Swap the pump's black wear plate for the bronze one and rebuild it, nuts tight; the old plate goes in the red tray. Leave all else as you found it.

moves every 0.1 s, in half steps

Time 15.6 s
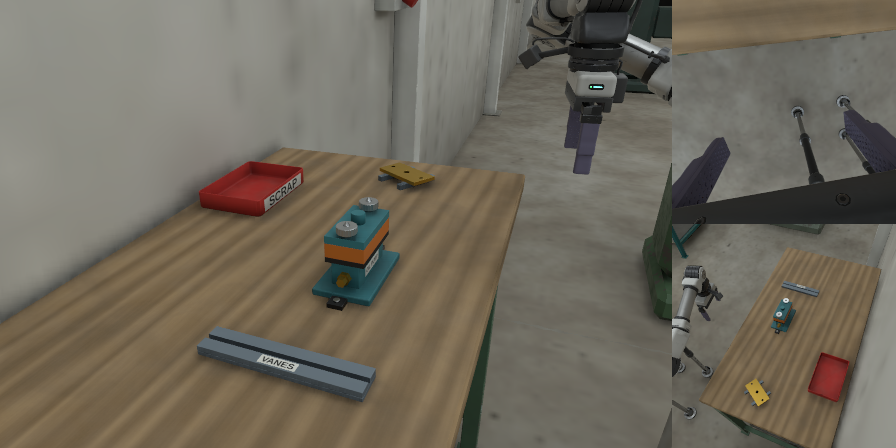C526 R586568445500600500524500597110e602526532

hold
B501501500
B502504499
B504508499
B506513498
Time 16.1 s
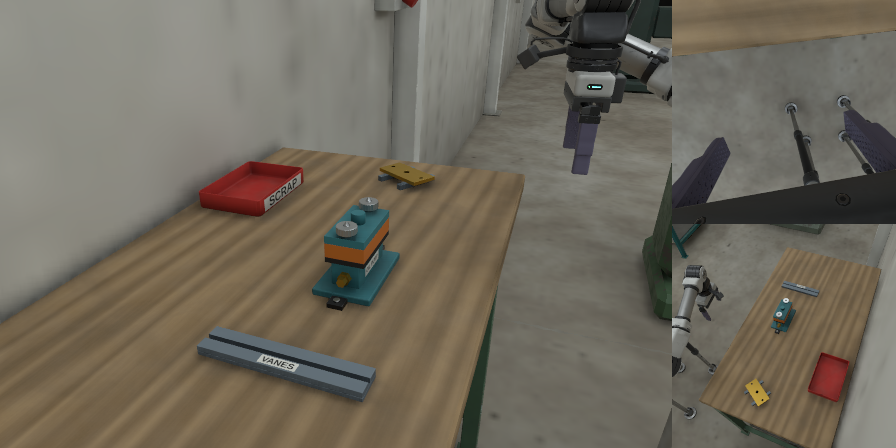C526 R584567444500600500525500597110e601526531

B508517497
B510521496
B512524496
B514528496
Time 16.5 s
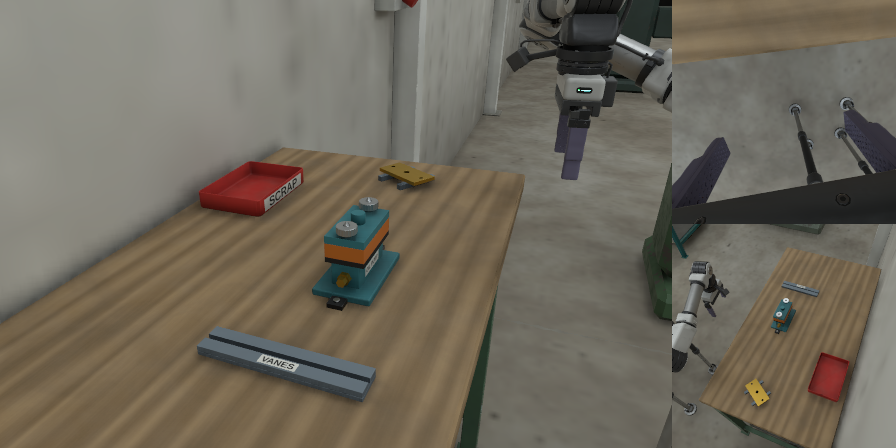C526 R579567438500600500525500597110e596526526

B515531495
B517535494
B518537494
B520540494
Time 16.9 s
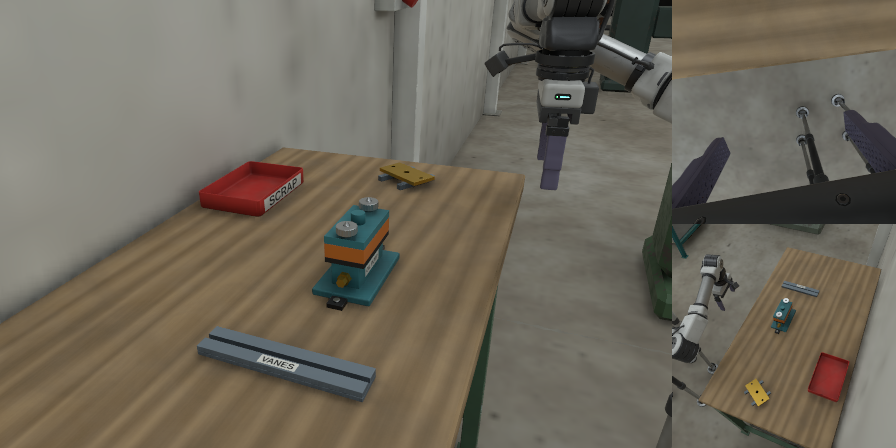C526 R568567429500600500527500596110e587526516

B521542493
B522544493
B522545492
B522546492
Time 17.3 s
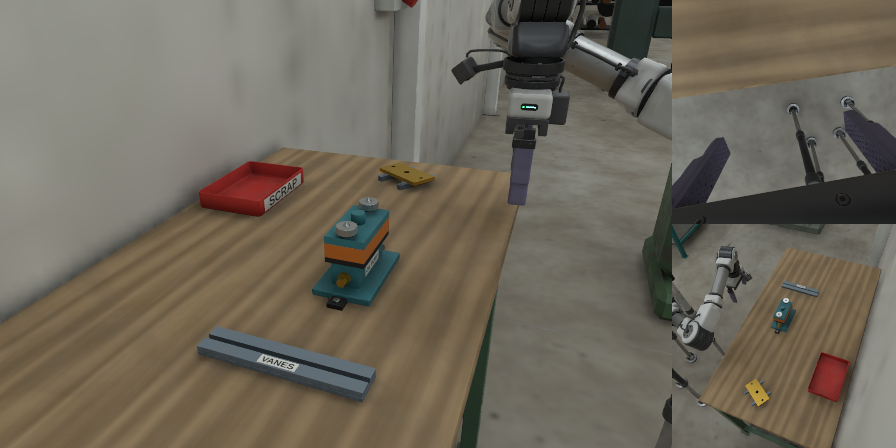C526 R555568417500600500529500596110e576526504

B523547492
B524548493
B524547493
B523547492
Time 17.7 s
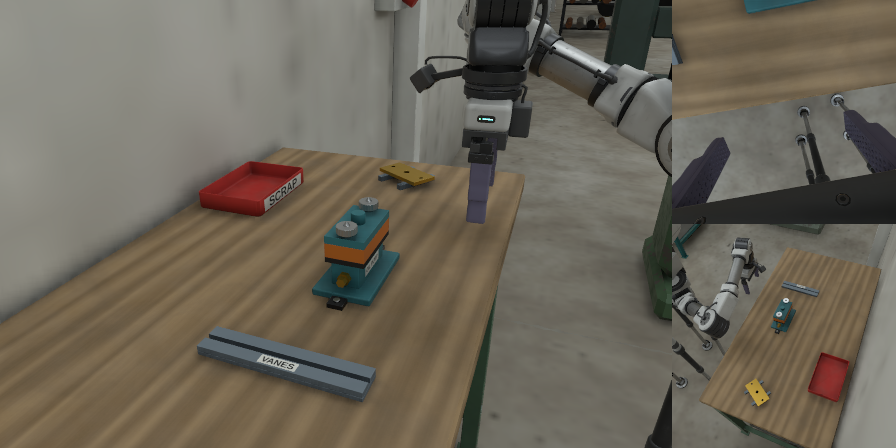C526 R540568404500600500531500595110e562526491

B522546492
B522545492
B521543493
B520541494
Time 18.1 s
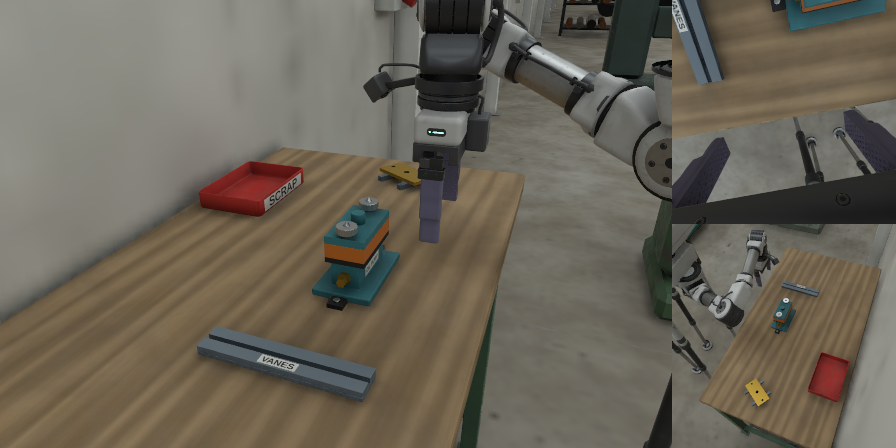C526 R525568393500600500533500594110e550526479

B519539494
B518536494
B517533494
B515530495
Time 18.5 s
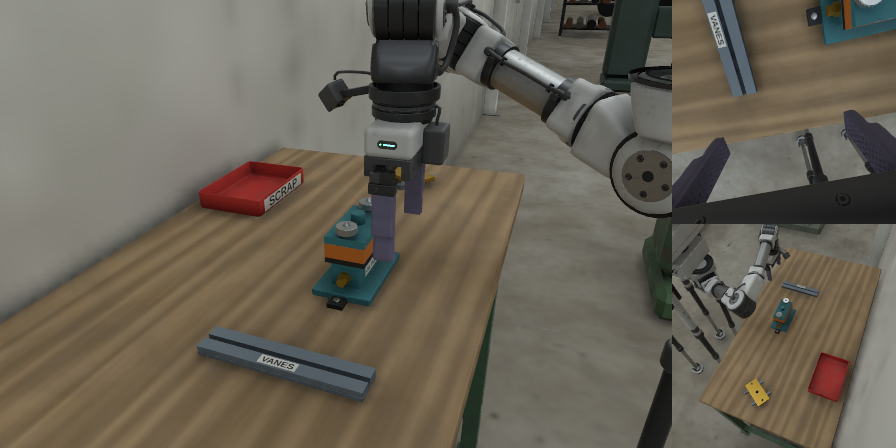C526 R513568384500600500535500594110e539526469

B513527496
B511523496
B509519497
B508515497
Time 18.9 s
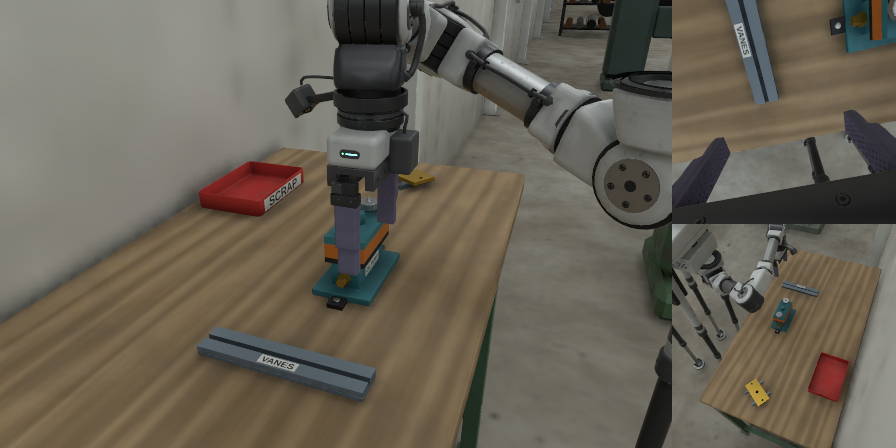C526 R505568378500600500536500593110e532526463

B506511498
B503507499
hold
hold
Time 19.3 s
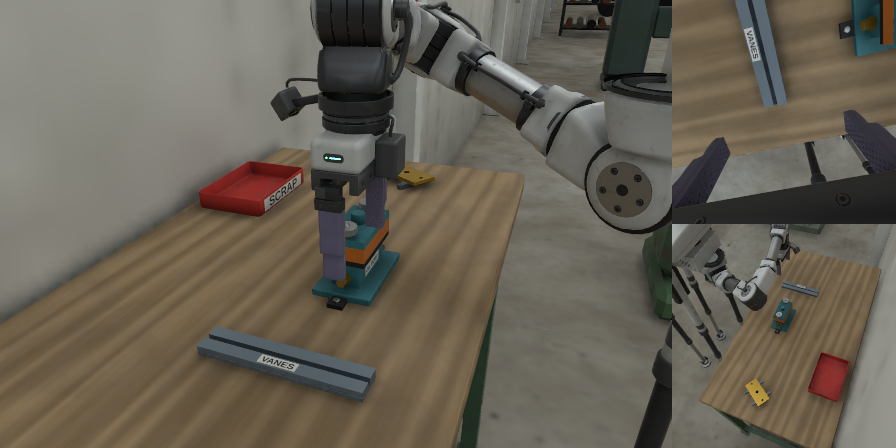C526 R503568376500600500536500593110e530526461

hold
hold
hold
hold
R499500502500502500460
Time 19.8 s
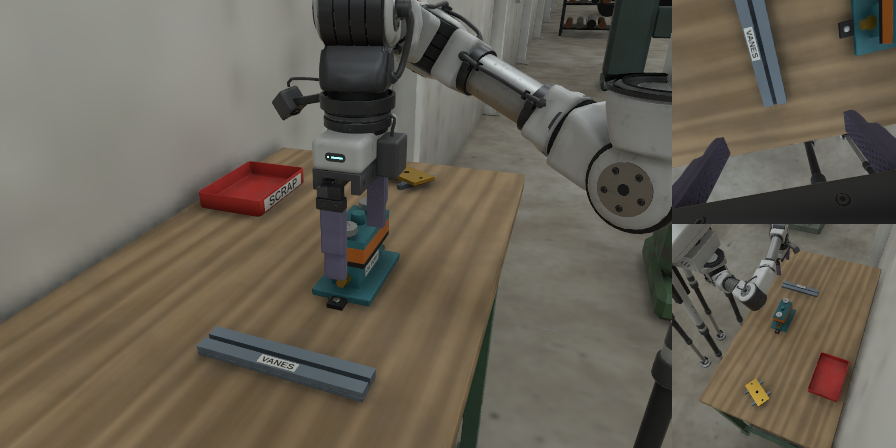C526 R503568376500600500536500593110e530526461

R501500507500518500460
R502500516500538500460
R502500525500560500500
R501502531500578500460
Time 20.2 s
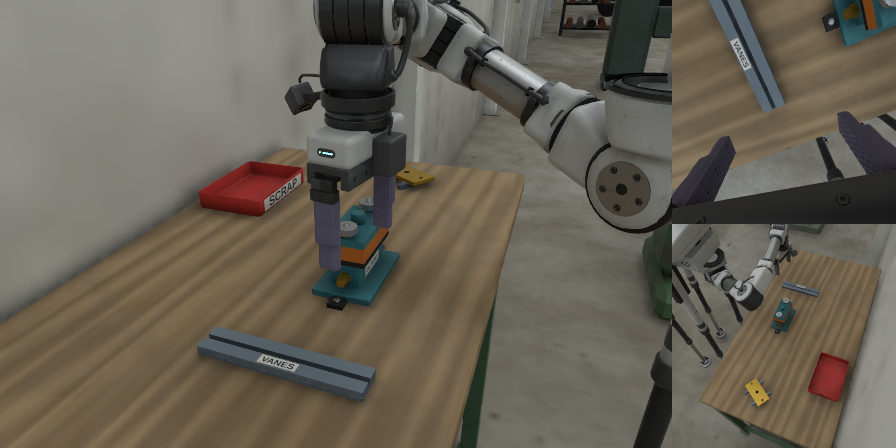C526 R503568379500600500557500582092e534523463

R502502536500588500460e547476523
R503500538500592500463e538496523
R502500540500594500500e540494522
R502502540500594500500e539498522
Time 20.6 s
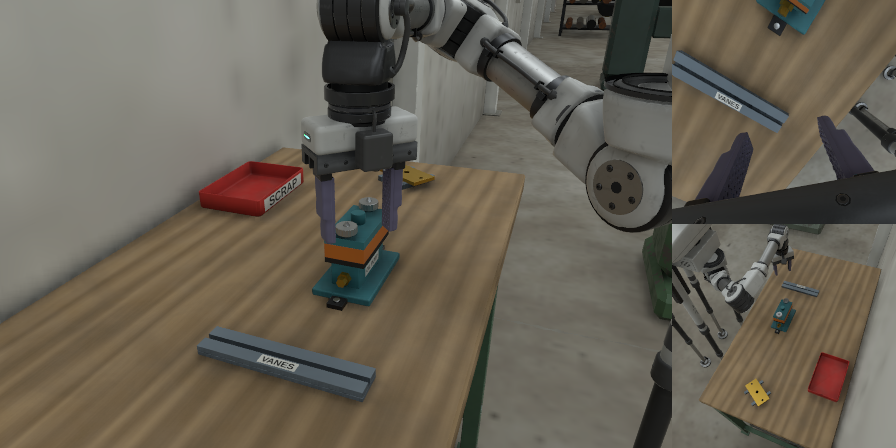C526 R504568385500600500592500540063e543521467

R503500538500594500500e539498522
R503500538500594500500e539498520
R503500538500594500500e535504520
R503502538500594500500e538498517
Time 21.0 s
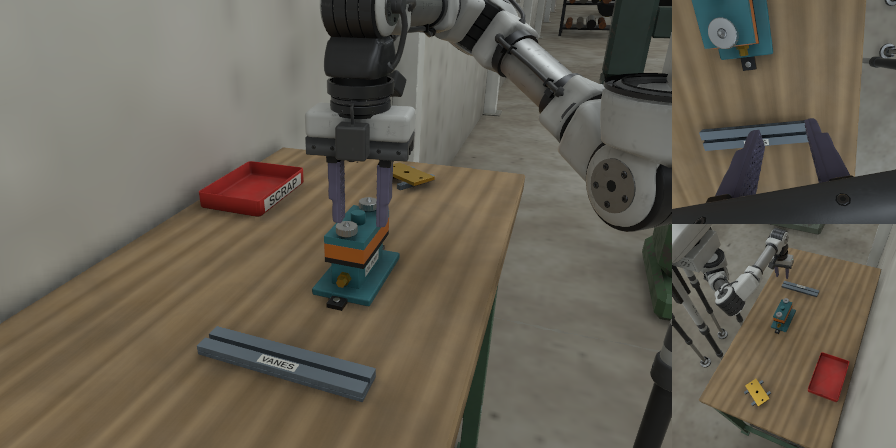C526 R504568394500600500594500467040e551520472

R503502538500594500500e534506517
R502502540501594498500e536500514
R503500538500594500500e536500514
R502500540500594500500e536502514
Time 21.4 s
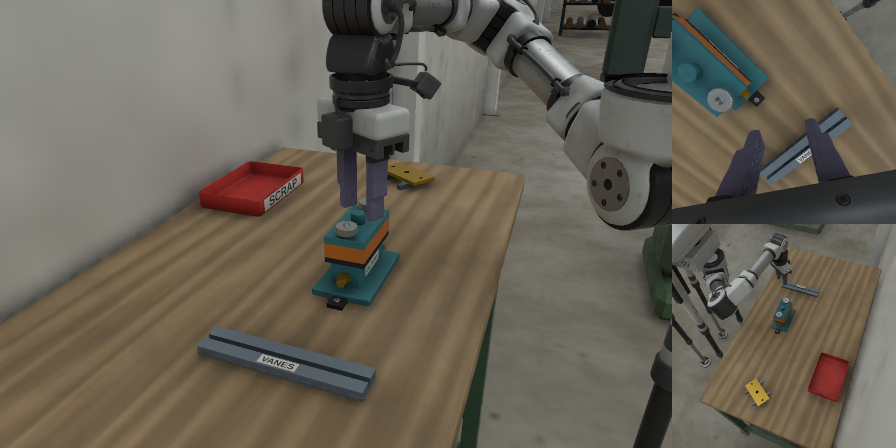C526 R505568402500600500554500416040e558520475

R503500538500594500500e537496510
R503502538500594500500e532508512
R503502538502594501500e533500508
R503502538500594500500e540490505
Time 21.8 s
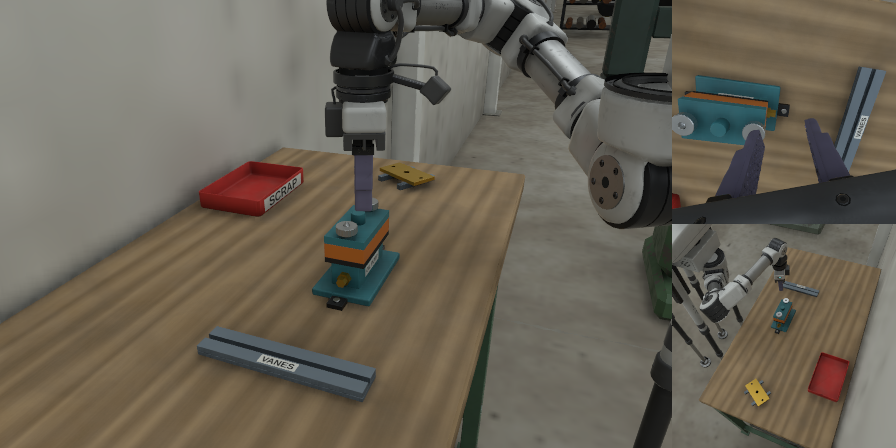C526 R505569410500600500492500400040e565521477

R502500540501594498500e534496507
R503500538501594498500e533494504
R501502538500594500500e529506509
R501500538500594500500e532500506
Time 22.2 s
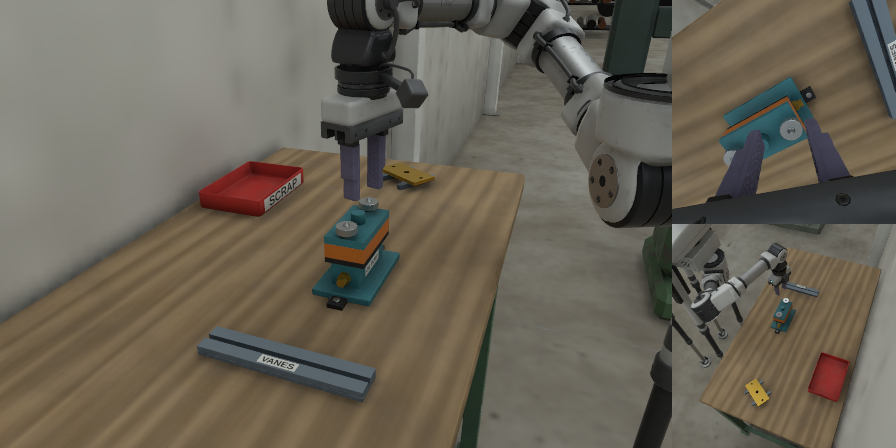C526 R506569418500600500432500427040e573520478

R503500538500594500500e531502505
R503502537500594500500e527502503
R501502531500594500500e526494501
R501502527500592500500e516504503
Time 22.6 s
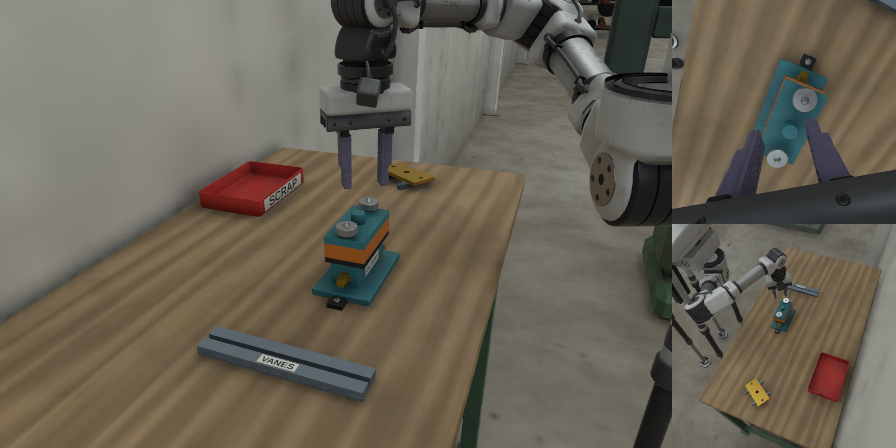C526 R506569425500600499401500484040e579520479

R500502524501592498500e518494499
R501506527501586498500e524486495
R503512552502556501500e538492497
R505520572500522500500e544518509
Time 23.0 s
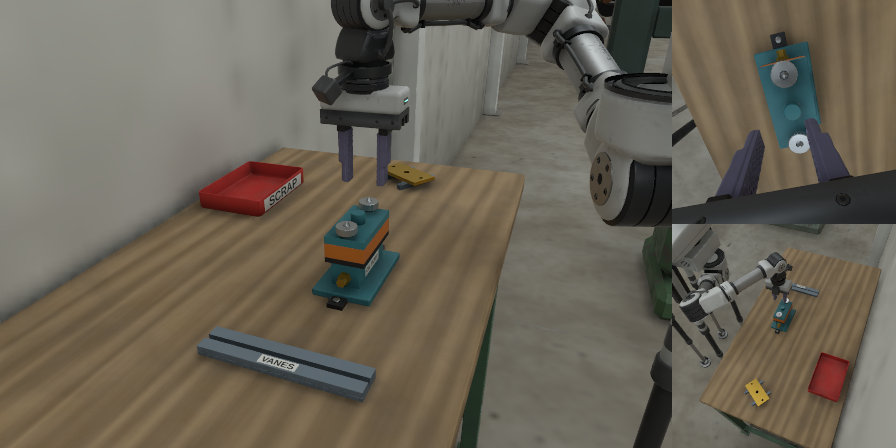C526 R506570432500600500408500538040e584519479

R504522570500504500500e536526512
R502520549
R502512525
hold
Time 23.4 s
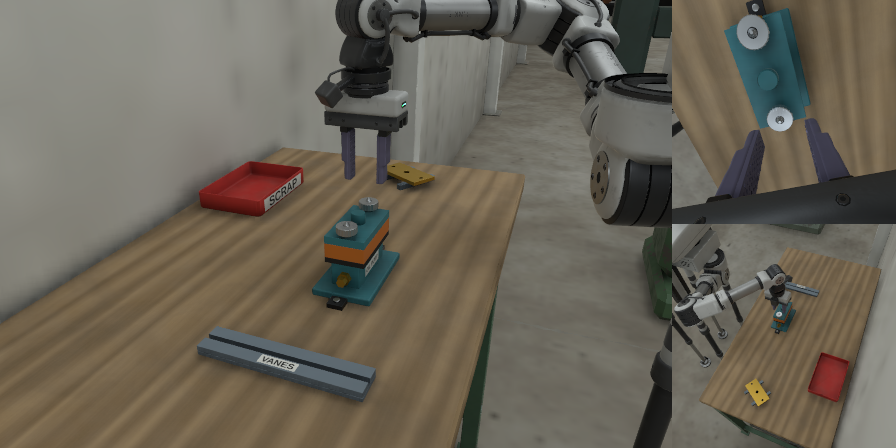C526 R507574443500600500408500540040e589523480

hold
hold
R501508498500506500500
R503516499500512500500
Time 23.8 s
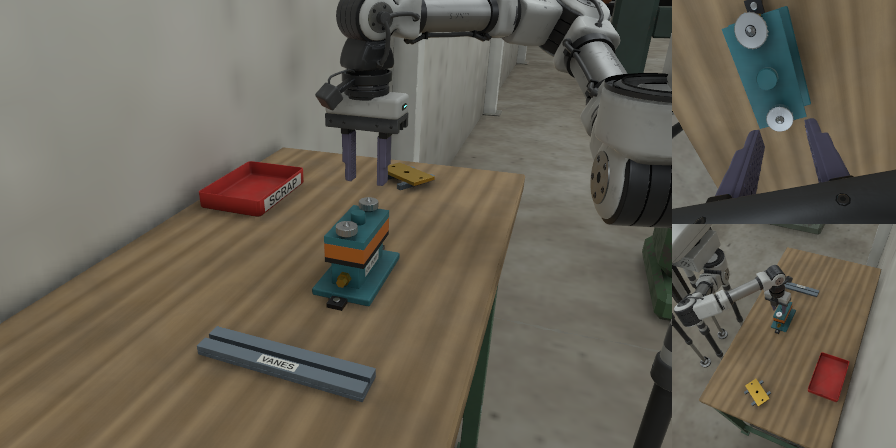C526 R507575443500600500409500542040e589523481

R503524497500520500500
R503528497500522500500
R503532497500516500500
R503534499500508500500
